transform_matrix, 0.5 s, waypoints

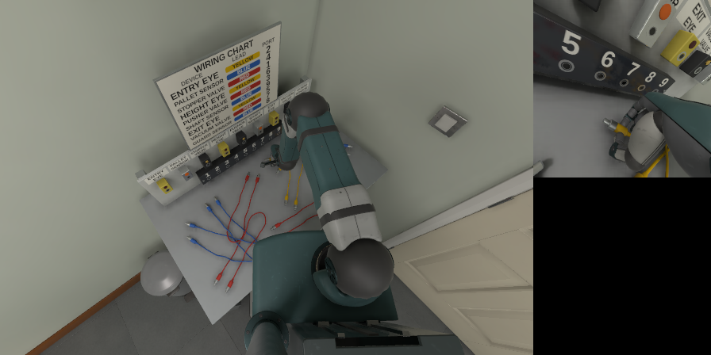R 606 133 -3, 7 18 -98, 100 -2 7, 4, tips 18 32 107, 18 59 108, 7 43 68. Camera 4 172 941, 47 -1 -88, -2 -100 0
matrix: 0.004 0.997 0.074 0.606 0.984 -0.017 0.178 0.133 0.178 0.072 -0.981 -0.003; gripper: 0.004; thumb: 0.018 0.032 0.107; index: 0.018 0.059 0.108; middle: 0.007 0.043 0.068

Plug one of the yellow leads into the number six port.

matrix: 0.321 0.886 0.336 0.608 0.715 -0.459 0.527 0.136 0.621 0.071 -0.781 -0.002; thumb: 0.018 0.031 0.106; index: 0.018 0.058 0.107
